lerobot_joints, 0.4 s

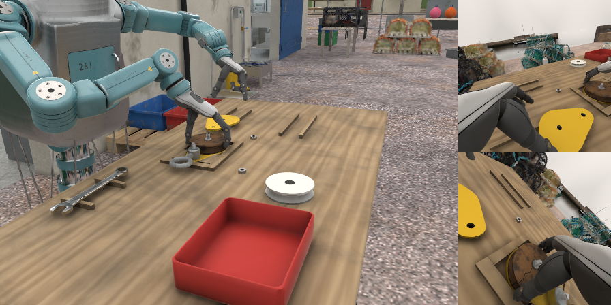R joints 63 23 -67 104 31 -85 58, 519 -54 886, -5 -1 -100, 98 17 -5, 92, tips 18 6 127, 23 114 119, 4 112 121. L joints 71 73 -78 121 62 -36 66, 485 218 945, -1 -54 -84, -100 1 0, 65, tips 15 8 124, 15 -101 125, 6 -44 74. Torso joints 291. Base. Camera 973 -935 1243, -37 85 -37, 92 39 -2
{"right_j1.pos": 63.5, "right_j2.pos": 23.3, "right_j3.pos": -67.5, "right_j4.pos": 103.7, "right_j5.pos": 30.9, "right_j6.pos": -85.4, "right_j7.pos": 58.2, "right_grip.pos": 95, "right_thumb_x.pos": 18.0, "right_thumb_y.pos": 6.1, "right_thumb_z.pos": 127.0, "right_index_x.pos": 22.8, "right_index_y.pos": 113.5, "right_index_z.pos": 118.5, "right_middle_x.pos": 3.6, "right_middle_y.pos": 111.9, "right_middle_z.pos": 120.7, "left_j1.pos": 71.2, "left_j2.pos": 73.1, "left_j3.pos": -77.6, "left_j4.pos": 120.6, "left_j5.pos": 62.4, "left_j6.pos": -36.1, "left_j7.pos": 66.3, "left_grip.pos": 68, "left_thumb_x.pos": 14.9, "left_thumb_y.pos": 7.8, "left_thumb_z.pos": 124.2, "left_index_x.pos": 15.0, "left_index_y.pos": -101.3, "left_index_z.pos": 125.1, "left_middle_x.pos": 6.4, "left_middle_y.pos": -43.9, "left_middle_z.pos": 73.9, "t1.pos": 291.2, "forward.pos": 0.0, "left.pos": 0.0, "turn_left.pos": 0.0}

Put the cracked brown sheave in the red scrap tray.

{"right_j1.pos": 63.3, "right_j2.pos": 23.3, "right_j3.pos": -67.6, "right_j4.pos": 104.0, "right_j5.pos": 30.8, "right_j6.pos": -85.6, "right_j7.pos": 58.4, "right_grip.pos": 79, "right_thumb_x.pos": 10.4, "right_thumb_y.pos": 26.0, "right_thumb_z.pos": 126.6, "right_index_x.pos": 22.5, "right_index_y.pos": 105.5, "right_index_z.pos": 120.8, "right_middle_x.pos": 4.3, "right_middle_y.pos": 107.6, "right_middle_z.pos": 121.8, "left_j1.pos": 71.2, "left_j2.pos": 73.1, "left_j3.pos": -77.5, "left_j4.pos": 120.6, "left_j5.pos": 62.4, "left_j6.pos": -36.1, "left_j7.pos": 66.3, "left_grip.pos": 68, "left_thumb_x.pos": 14.8, "left_thumb_y.pos": 8.4, "left_thumb_z.pos": 124.4, "left_index_x.pos": 15.0, "left_index_y.pos": -100.6, "left_index_z.pos": 124.9, "left_middle_x.pos": 6.4, "left_middle_y.pos": -43.9, "left_middle_z.pos": 74.0, "t1.pos": 291.1, "forward.pos": -0.1, "left.pos": 0.0, "turn_left.pos": 0.0}
